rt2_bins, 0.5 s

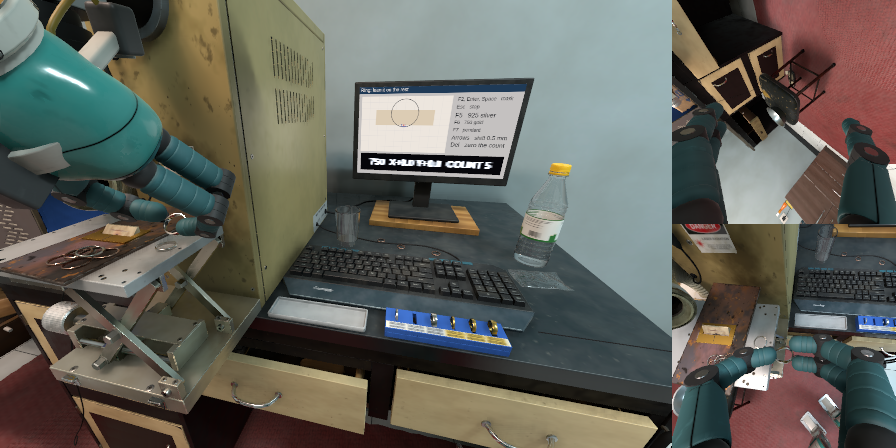R 441 -58 969, 54 -39 -75, -62 -79 -4, 13, tips 0 -16 129, 12 13 130, -12 15 131. L 94 322 613, 82 -8 -57, -42 61 -68, 126, tips 0 75 145, 12 -74 147, -12 -74 147. Base. Head -34 23. Camera 184 -52 1055, 76 -52 -39, -57 -82 0

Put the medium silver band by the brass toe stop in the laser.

0 170 189 126 77 125 141 255 128 129 128 128 128 128 128 128 128 128 128 128 128 128 128 0 128 128 128 128 128 128 128 128 128 128 128 128 128 128
